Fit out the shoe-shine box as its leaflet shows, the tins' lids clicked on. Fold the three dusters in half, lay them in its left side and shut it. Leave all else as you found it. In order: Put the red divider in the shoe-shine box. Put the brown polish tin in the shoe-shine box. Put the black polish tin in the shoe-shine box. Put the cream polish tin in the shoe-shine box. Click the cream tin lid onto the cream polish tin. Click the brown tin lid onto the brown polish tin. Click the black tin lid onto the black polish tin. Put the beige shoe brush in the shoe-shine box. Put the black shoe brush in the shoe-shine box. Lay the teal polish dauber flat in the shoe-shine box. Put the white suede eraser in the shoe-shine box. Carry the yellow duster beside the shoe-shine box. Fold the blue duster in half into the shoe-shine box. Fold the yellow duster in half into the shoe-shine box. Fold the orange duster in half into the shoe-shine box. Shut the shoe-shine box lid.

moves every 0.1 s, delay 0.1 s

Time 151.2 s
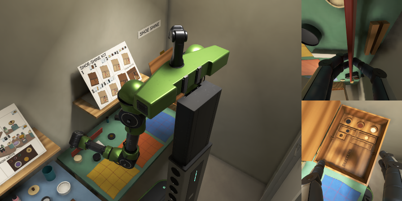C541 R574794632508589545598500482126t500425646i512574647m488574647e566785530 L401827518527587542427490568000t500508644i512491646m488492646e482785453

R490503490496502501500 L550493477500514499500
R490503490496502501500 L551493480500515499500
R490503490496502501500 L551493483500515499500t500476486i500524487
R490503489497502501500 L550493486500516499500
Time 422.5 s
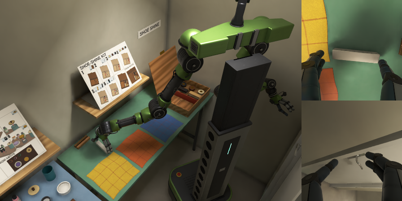C541 R745785553551529419488409460066t500458645i512541647m488541646e631759569 L424837519498600498428500569126t500575645i512426647m488426647e518754525

hold
hold
L502499500
hold
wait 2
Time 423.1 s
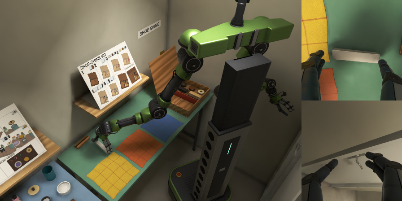C541 R745785553551529419488409460066t500458645i512541647m488541646e631759569 L424837519498600498428500569126t500575645i512426647m488426647e519755525

hold
Lt500505498i500495498m500495498
Lt500514492i500486492m500486492
Lt500522486i500477486m500477486
Lt500522484i500477484m500477484
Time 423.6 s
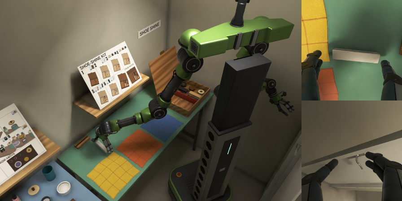C541 R745785552551529419488409460066t500458645i512541647m488541646e631759569 L424837519498600498428500569126t500588639i512414640m488414640e518755525

Lt500515488i500484488m500484488
hold
Lm500496497
hold
Lt500499500i500501500m500501500
L500500502t500497502i500502502m500504503
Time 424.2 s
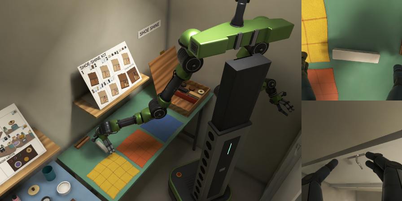C541 R745785552551529419488409460066t500458645i512541647m488541646e631759569 L424837519498600498428500569126t500601628i512400630m488398629e518755525

L498501503501501499500t500497502i500504502
L496503504502501499500t500494504i500506503m500506503
L495505504502501499500t500491507i500509505m500510506
L496508504502501499500t500488509i500512509m500512508
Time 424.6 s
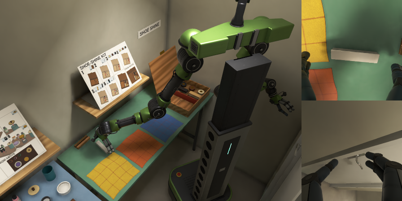C541 R745785552551529419488409460066t500458645i512541647m488541646e631759569 L423838520499600499428500570126t500595632i512406634m488405633e516753525

L498509503t500492506i500511508m500512508
L500508502t500493505i500505504m500506504
L500506500t500497501i500502501
L501503500t500494503i500504502m500502501
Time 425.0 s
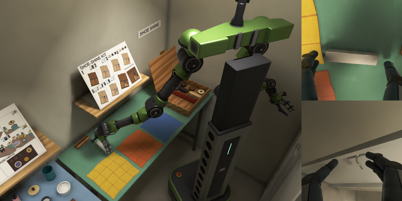C541 R745785552551529419488409460066t500458645i512541647m488541646e631759569 L422841521500600500429500570126t500585640i512416641m488416641e512751524

Lt500499501i500503502m500502502
Li500502501
hold
hold
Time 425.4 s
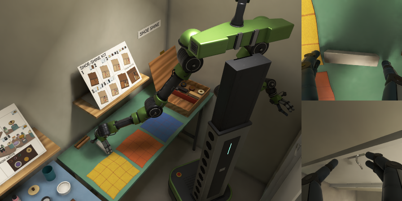C541 R745785553551529419488409460066t500458645i512541647m488541646e631759569 L422842521500600500429500570126t500583641i512419642m488418643e512751524

hold
L501501499t500494503i500501501m500504502
L501502499t500492503i500503501m500505502
L500502499t500496501i500501500m500503501
Lt500501500i500502502
Li500501501
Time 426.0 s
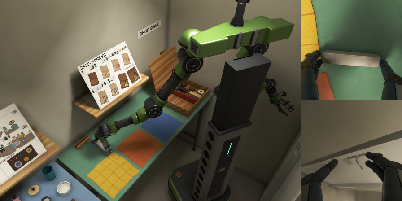C541 R745785553551529419488409460066t500458645i512541647m488541646e631759569 L422843521500600500429500570126t500577644i512421643m488422644e511750524

hold
hold
hold
Lt500488502i500508502m500507503
Lt500484502i500511502m500510503
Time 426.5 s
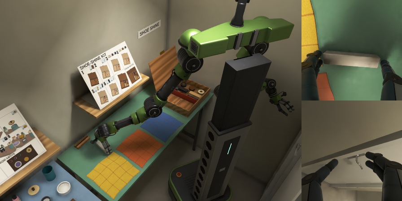C541 R745785553551529419488409460066t500458645i512541647m488541646e631759569 L422843521500600500429500570126t500577644i512424645m488423644e511750524

Lt500488501m500510502
Lt500498501i500505502m500504501
Lt500493504i500509504m500507503
Lt500487505i500512504m500510504
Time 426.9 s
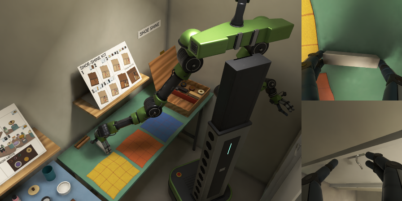C541 R745785553551529419488409460066t500458645i512541647m488541646e631759569 L422843521500600500429500570126t500572645i512428646m488428646e511750524

Lt500484505i500513504m500511504
Lt500484504i500513503m500511503
hold
Lm500511503
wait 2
L507490498
L514481496500501500500
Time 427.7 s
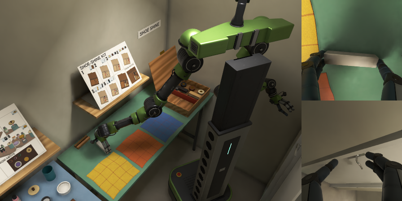C541 R745785552551529419488409460066t500458645i512541647m488541646e631759569 L422843521500600500429500570121t500569646i512431647m488430647e512751524

L530474497499504501500
L546474502498508501500
L556478512498514502500
L558482521499518502500
